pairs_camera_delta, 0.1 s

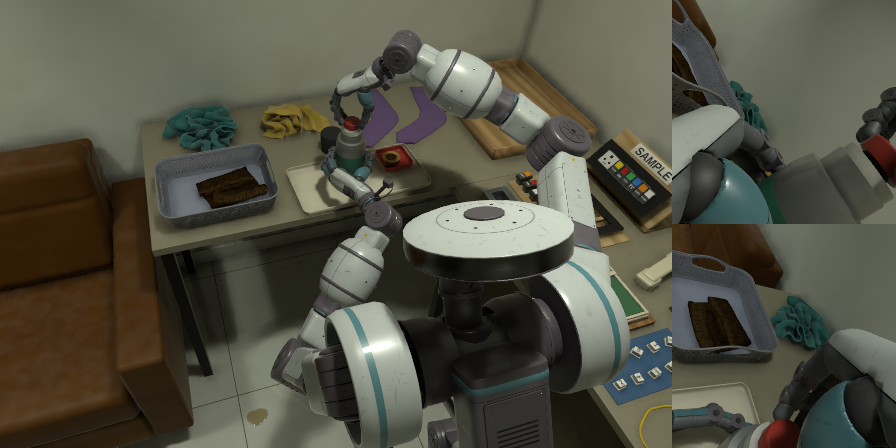R 44 -291 1438, -2 68 73, -92 -29 25, 36, tips 22 29 153, 30 85 154, 5 86 154. L 42 -201 1517, 13 -73 68, 99 12 -6, 78, tips 26 -10 154, 31 -108 155, 6 -108 154. Base. Camera 1890, 2 -68 -73

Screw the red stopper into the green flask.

R: position x=-2 y=-2 z=+3 rotation rx=-0.5 ry=+14.3 rz=+15.7 grip=-14 thumb thumb_x=+0 thumb_y=+15 thumb_z=-3 index index_x=-1 index_y=-9 index_z=-2 middle middle_x=+1 middle_y=-5 middle_z=-1 | L: position x=+0 y=+4 z=+6 rotation rx=-0.6 ry=+0.5 rz=-0.5 grip=-15 thumb thumb_x=-1 thumb_y=-50 thumb_z=-11 index index_x=-1 index_y=+32 index_z=-4 middle middle_x=+0 middle_y=+18 middle_z=-3 | base forward=+0 left=+0 turn_left=+0.0
